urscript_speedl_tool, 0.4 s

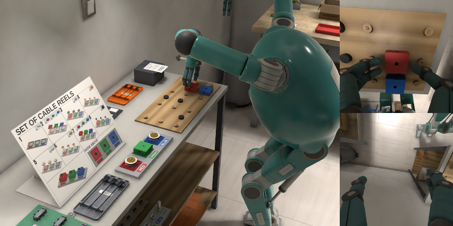R 309 784 2312, 0 100 0, -25 0 -97, 126, tips 0 -75 146, 12 74 147, -12 74 147. L 108 1014 1915, 0 100 0, 44 0 90, 60, tips 0 39 137, 12 -38 139, -12 -38 138. Base. Camera 1058, 0 53 85, 100 0 0

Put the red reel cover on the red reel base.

speedl(in_tool([0.000, 0.000, 0.000, 0.00, 0.00, 0.00]), a=5) # right
rq_move(0) # right
set_thumb([0.000, 0.000, 0.000]) # right
set_index([0.000, 0.000, 0.000]) # right
set_middle([0.000, 0.000, 0.000]) # right
speedl(in_tool([0.003, 0.002, 0.037, 0.00, 0.00, 0.00]), a=5) # left
rq_move(133) # left
set_thumb([0.000, 0.000, 0.000]) # left
set_index([0.000, 0.000, 0.000]) # left
set_middle([0.000, 0.000, 0.000]) # left
set_base([0.000, 0.000, 0.000])
